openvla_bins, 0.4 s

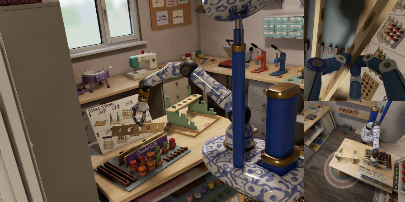R -75 140 1746, -13 95 29, -46 -32 83, 3, tips 0 -14 146, 6 5 144, -4 5 145. Base. Camera 1661, -10 -94 -33

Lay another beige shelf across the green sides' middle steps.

189 91 156 99 189 199 42 128 128 128 128 128 128 128 128 128 128 128 128
